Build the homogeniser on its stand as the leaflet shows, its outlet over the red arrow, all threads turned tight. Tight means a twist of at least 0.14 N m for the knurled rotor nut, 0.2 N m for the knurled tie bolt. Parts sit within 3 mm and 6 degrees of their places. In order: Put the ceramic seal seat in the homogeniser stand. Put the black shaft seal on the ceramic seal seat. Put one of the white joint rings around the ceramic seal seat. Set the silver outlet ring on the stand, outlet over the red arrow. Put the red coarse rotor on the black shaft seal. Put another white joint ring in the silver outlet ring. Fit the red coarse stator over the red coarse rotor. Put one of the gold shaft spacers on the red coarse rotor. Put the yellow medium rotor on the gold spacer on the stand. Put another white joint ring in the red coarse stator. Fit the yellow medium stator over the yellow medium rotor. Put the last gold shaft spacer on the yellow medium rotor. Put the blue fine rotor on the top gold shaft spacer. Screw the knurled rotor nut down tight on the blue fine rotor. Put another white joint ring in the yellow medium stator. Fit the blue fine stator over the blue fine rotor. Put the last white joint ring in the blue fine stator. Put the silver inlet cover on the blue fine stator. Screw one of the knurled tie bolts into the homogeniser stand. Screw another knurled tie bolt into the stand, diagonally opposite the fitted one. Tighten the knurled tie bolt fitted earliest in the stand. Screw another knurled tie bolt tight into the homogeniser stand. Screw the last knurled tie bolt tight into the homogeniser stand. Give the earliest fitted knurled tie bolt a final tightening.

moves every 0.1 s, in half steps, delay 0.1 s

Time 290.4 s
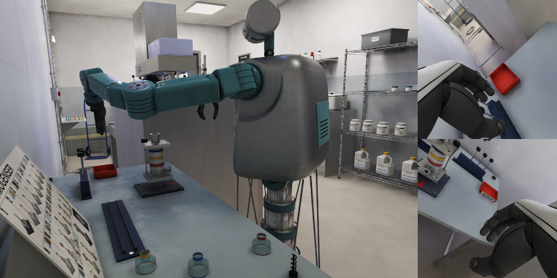C510 R499531599500600500402500481038t514520624i524573625m507573625e583490645 L390534518501600500553500415042t515482624i524425625m506425625e452503450

L433536492499428502500
L440540492498434501500e493502533
L447540496501442502500
L460540497499456502500
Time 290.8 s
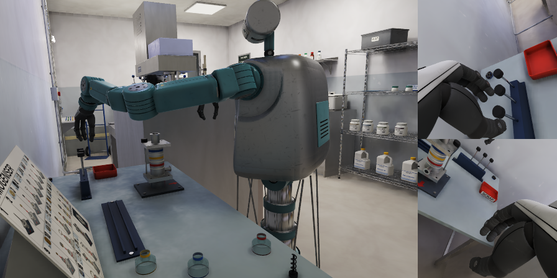C510 R499531599500600500402500482038t514520624i524573625m507573625e583490645 L376542516501600500587499451042t515482624i524425625m506425625e450504456

L474542497499472502500
L487532498498486501500
hold
hold
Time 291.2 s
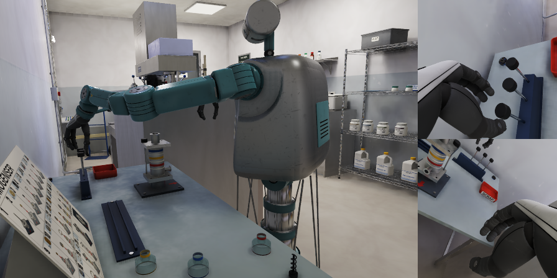C510 R499531599500600500402500481038t514520624i524573625m507573625e583490645 L372548515500600500594500467042t515482624i524425625m506425625e450506460

L501500502501500502500
L500500500
hold
L500504500t500496500i500503500m500504500
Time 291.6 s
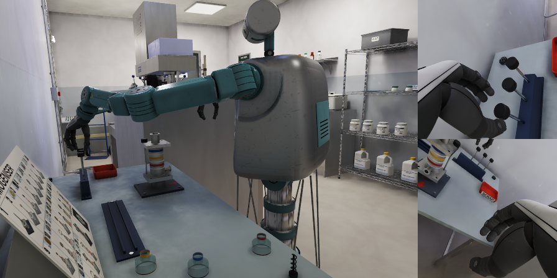C510 R499531599499600500402499481038t514520624i524573625m507573625e583490644 L372549515500600500595500468042t515482624i524425625m506425625e450506460

L501516502t500495500i500504500m500505500
L501526504t500495500i500504500m500505500
L501528504499500498500t500499500i500501500m500501500
L501522502t500496499i500502500m500502499
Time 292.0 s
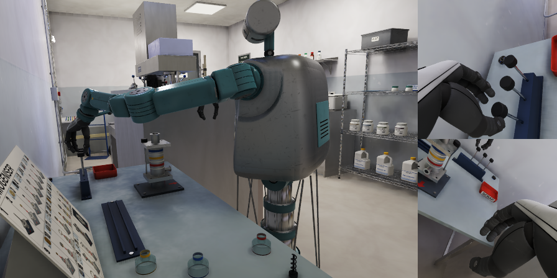C510 R499531599500600500402500481038t514520624i524573625m507573625e583490644 L372552516500600500595500468033t515477624i524429625m506430625e450508461

Lt500498500i500502500m500503500
L500504500t500493500i500508500m500509500
Lt500490500i500511500m501511500
Lt500489500i500511500m500510500
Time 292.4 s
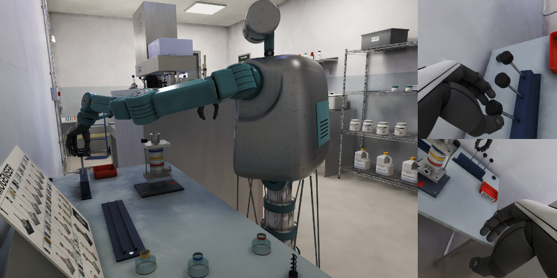C510 R499531599500600500402500481038t514520624i524573625m507573625e583490644 L372554516500600500595500468023t515473624i524434625m506435625e450508461

Lt500502500i500502500m500499500
Lt500493498i499501499m500503498
Lt501485495i499504498m500506497
Lt502482494i499506497m500508496
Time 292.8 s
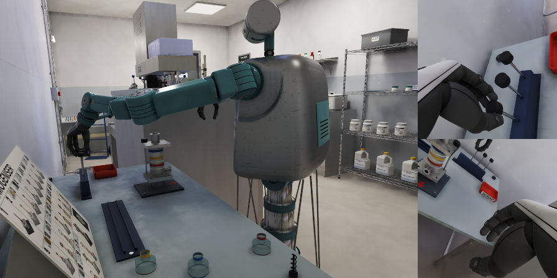C510 R499531599499600500402499481038t514520624i524573625m507573625e583490644 L372554516500600500595500468020t515472625i524437626m506437626e450508461

Lt502482494i499509497m499509496
L500490500m499510496
L501464502t501483495
L501434502
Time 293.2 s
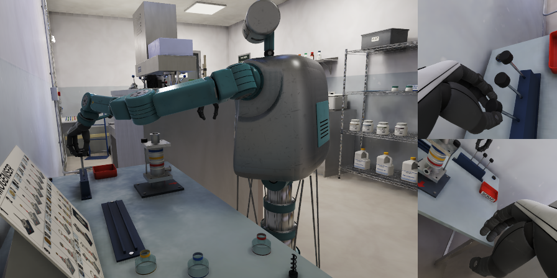C510 R499531599500600500402500481038t514520624i524573625m507573625e583490644 L372554516500600500595500468017t516470624i524437625m506438625e450508461

L500404500i498509497
L504390499500502500500t501482494
L518396499500512500500t501481494i498510497
L539408499500524500500e501464468
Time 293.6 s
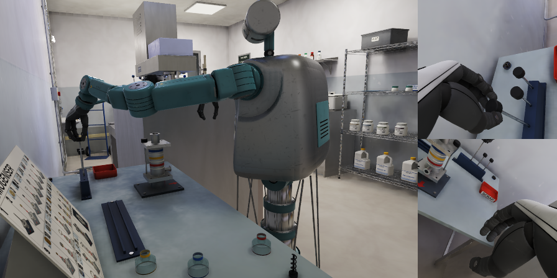C510 R499531599500600500402500481038t514520624i524573625m507573625e583490644 L372536516500600500594500467017t516470624i524437625m506439625e449501461

L566410498500540500500
L588410496500554500500
L601412496499562498500
L606418499499566498500
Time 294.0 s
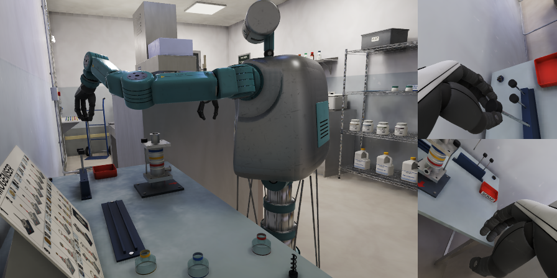C510 R499531599500600500402500481038t514520624i524573625m507573625e583490645 L384517516499600500583501444017t515470624i524437625m506439625e450495452

L610424500499568498500
L614428499499570498500
L615432496499572498500
L618438498499574498500e504478491
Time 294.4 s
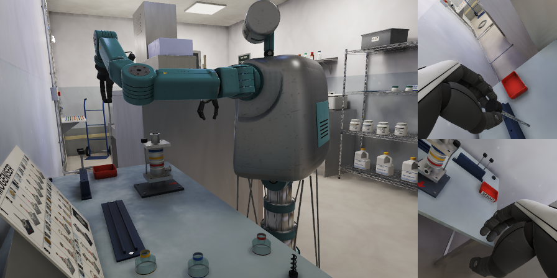C510 R499531599500600500402500481038t514520624i524573625m507573625e583490645 L410499515499600500541500409017t515470624i524437625m506439625e452491444

L622446498499576498500
L624458498499578496500
L620476497499576496500
L608500498501568496500
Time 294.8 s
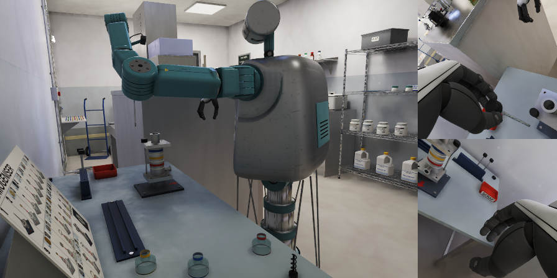C510 R499531599500600500402500481038t514520624i524573625m507573625e583490645 L432490514499600500495500400017t515470624i524437625m506439625e453488443

L587530500501554498500
L562550499499540498500
L535558500499524496500
L517550501
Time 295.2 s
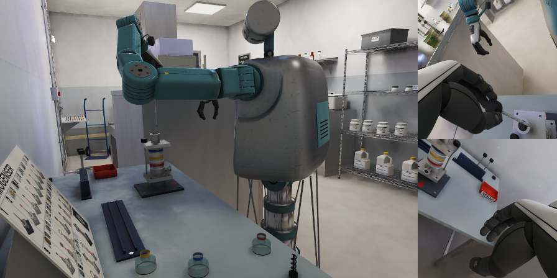C510 R499531599500600500402500481038t514520624i524573625m507573625e583490645 L451494514498600500457499410017t515470624i524437625m506439625e453492442

L506528500499502498500
L502510499
hold
hold
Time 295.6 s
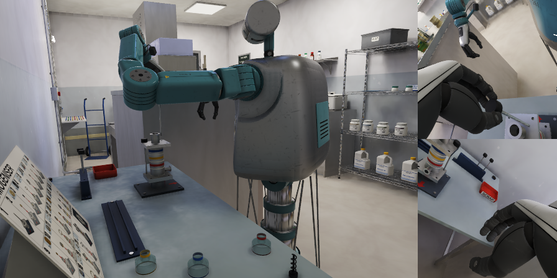C510 R499531599499600500402499481038t514520624i524573625m507573625e583490645 L453501514500600500453500412017t515470624i524437625m506439625e454495440

L507508504502500499500
L517518508504500499500
L521520509504500499500
L519518507503500497500
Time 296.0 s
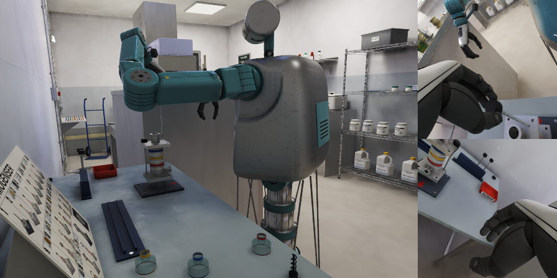C510 R499531599500600500402500481038t514520624i524573625m507573625e583490645 L455503515500600501453501412017t515470624i524437625m506439625e455496438

L512516505
L504518501
L500516500
L500516500
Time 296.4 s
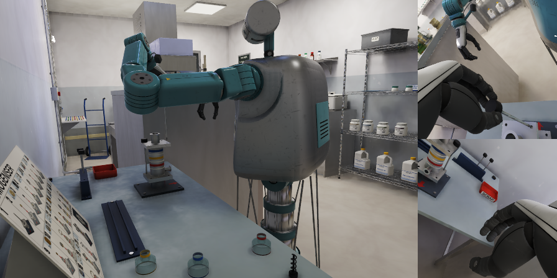C510 R499531599500600500402500481038t514520624i524573625m507573625e583490645 L457507516501600502453503412017t515470624i524437625m506439625e456498437

L500516500
L500516500
L500510500
hold
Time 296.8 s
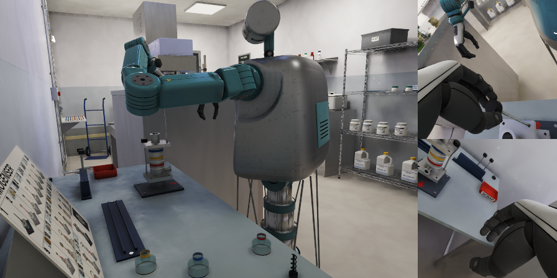C510 R499531599500600500402500481038t514520624i524573625m507573625e583490645 L457510516501600502453503412017t515470624i524437625m506439625e456499436

hold
L500522500
L500548500
L500572500e518512470
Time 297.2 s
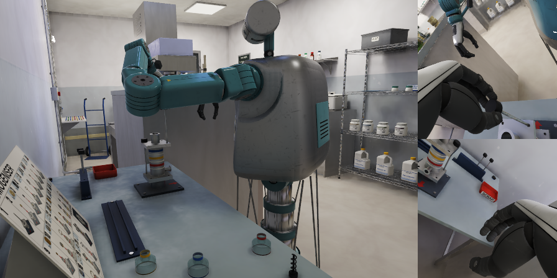C510 R499531599499600500402499481038t514520624i524573625m507573625e583490645 L457512516501600502453503412017t515470624i524437625m506439625e457499435

L500584500
L502590499
L502588499
L499570498501500502500
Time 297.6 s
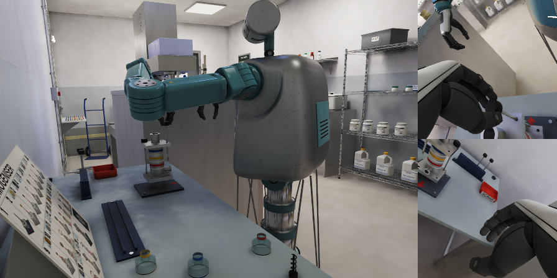C510 R499531599499600500402499481038t514520624i524573625m507573625e583490645 L457531516502600502453503412017t515470624i524437625m506439625e461504429

L500550500
L500526500
hold
hold
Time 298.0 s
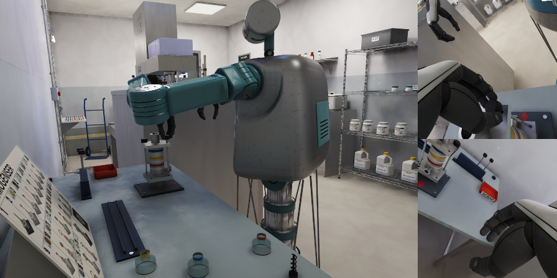C510 R499531599500600500402500481038t514520624i524573625m507573625e583490645 L457540516501600502453503412017t515470624i524437625m506439625e462505428

hold
L500504500
L500510500
L500512500
L500512500
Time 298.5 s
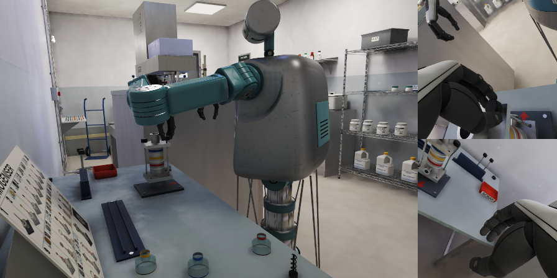C510 R499531599500600500402500481038t514520624i524573625m507573625e583490645 L457541516501600503453503412017t515470624i524437625m506439625e462505428

hold
Lt500481494
hold
hold
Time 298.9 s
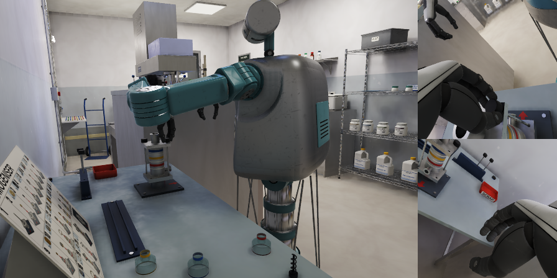C510 R499531599500600500402500481038t514520624i524573625m507573625e583490645 L457542516501600502453503412017t515470624i524437625m506439625e462506428

L500502500498550501500t501473489i498514495m500513494
L500504500496600501500t501478493i498511497m500511496
L501504502496622501500t501493498i499504499m500504498
L500504500497608503500t500501500i500499500m499500500
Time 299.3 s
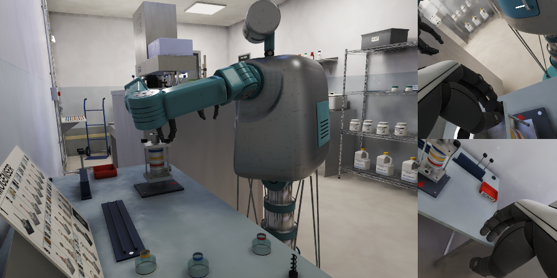C510 R499531599500600500402500482038t514520624i524573625m507573625e583490645 L457543516501600501419502441016t515469624i524437625m506438625e456511442

L502504499499526502500t500502500i500499500m500499500e490500524
L501504498499436502500t500502500i500498500m500498500
L501502496498386501500t500502500i500498500m500497500
L499500498500376500500
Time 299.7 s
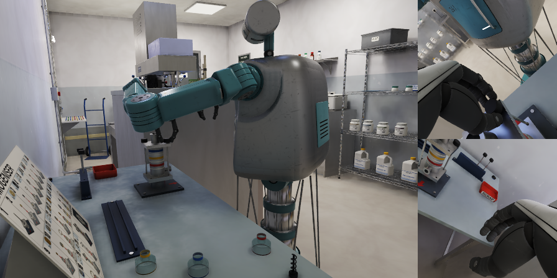C510 R499531599500600500402500481038t514520624i524573625m507573625e583490645 L457543516499600500419499442022t515472624i524435625m506436625e458510437

L500500500502380499500t500501500
L500498500502386501500t500499500i500501500m501500500
L502498499502392501500t500495500i500505500
L502498501502396499500
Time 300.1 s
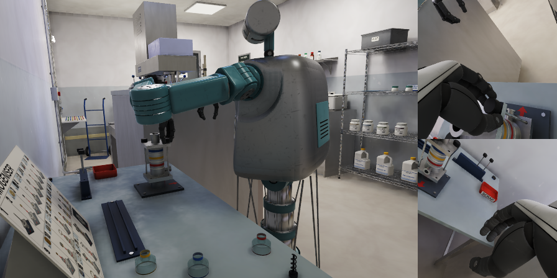C510 R499531599499600500402499481038t514520624i524573625m507573625e583490645 L457543515499600499480498402024t515473624i524434625m506435625e465504424

L502498501504422499500t500496500i499500500
L500500500502496499500t501498499i499503499m500502499
L500500500500564500500t502486496i498508497m499508497
L498500501500596500500t503477491i498514495m499512495
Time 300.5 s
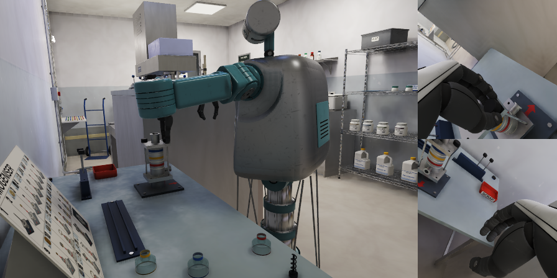C510 R499531599500600500402499481038t514520624i524573625m507573625e583490645 L458543515500600499518499402020t515470624i524436626m507435625e467501421

L498500501502604499500t503472488i498517494m499514494e472524541
L499498502502610499500t503472488
L499498502500618500500t502473489
L501498502500624500500t501485495i498509497m500507497
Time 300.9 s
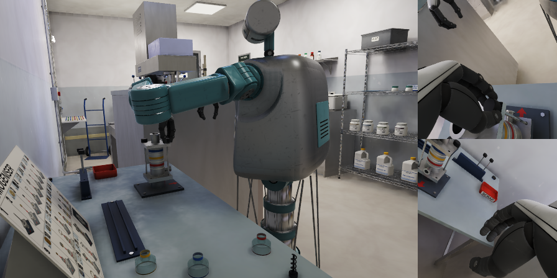C510 R499531599499600500402499481038t514520624i524573625m507573625e583490645 L457543515500600500454500411015t516468623i525438625m506437625e462506428

L501498502500626500500t500499500i499500500m500501500
L501498502500582500500t500501500i499498500m500499500
L501498502498488501500t500501500i499498500m500498500e502492491
L502500499499410502500i500498500
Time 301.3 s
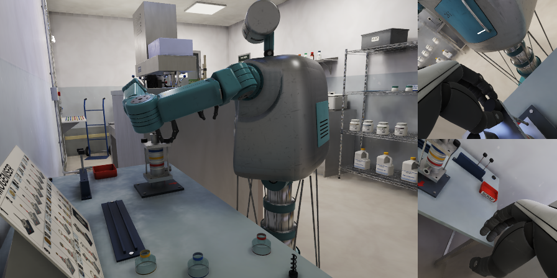C510 R499531599500600500402500482038t514520624i524573625m507573625e583490644 L457543516501600501405501469019t517470624i525436625m506436625e454512447

L501500498499378502500t499499499
L501500498500378500500
L500500500500384500500
L502500499502390499500t499502501i499504500m501502501
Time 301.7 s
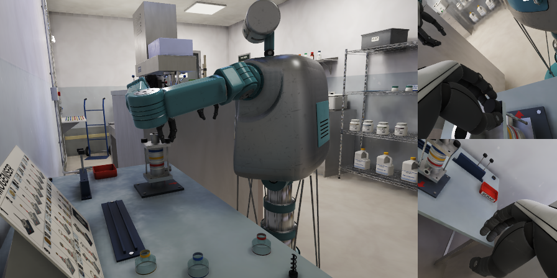C510 R499531599499600500402499481038t514520624i524573625m507573625e583490644 L457543515500600499459499409021t516471624i525434625m506434625e464504426

L502500501502394501500i499505500m501504501
L502498501502398501500i499501500m500504500
L500498500502450501500t500494499i499503499m500503499
L498500499502526499500t502482495i499508497m499508496
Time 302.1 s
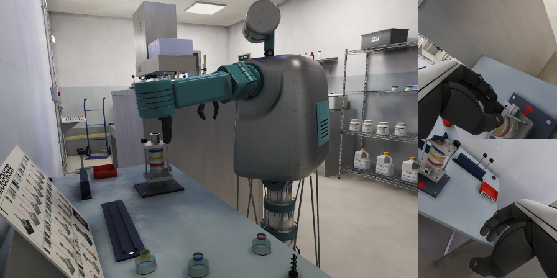C510 R500531599499600500402499482038t514520624i524573625m507573625e583490645 L458543516500600499524499403021t515473625i524437626m507436626e467501420

L498500499500580500500t503472489i498514495m499513493
L498500501500602500500t502475490
L498500501500608500500t501474489i497514495m500514494
L498498501500614500500m500513494e456536573
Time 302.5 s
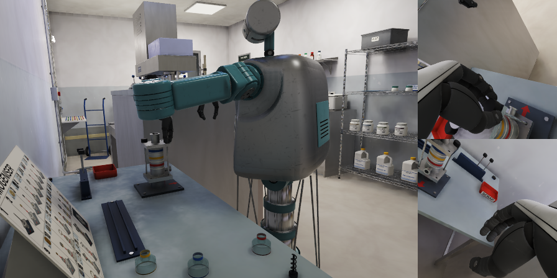C510 R499531599499600500402500481038t514520624i524573625m507573625e583490644 L458543515500600499484499401016t517468624i524438625m506437625e465503423

L499498502500622500500t501478492i498512496m500511495
L499498502500626500500t500491497i500505498m500505498
L499498502500620500500t500501500i501500500m499500500
L501498502500546500500t500501500i500499500m500499500
